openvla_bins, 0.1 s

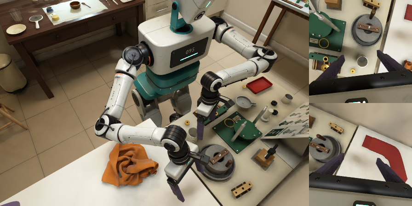R 134 295 715, 30 75 59, -64 62 -46, 118. L 237 110 888, 11 73 68, -58 60 -56, 118. Base. Camera 923, 1 -61 -79

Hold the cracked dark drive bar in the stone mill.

128 128 128 128 128 128 235 136 140 118 124 141 134 236 128 128 128
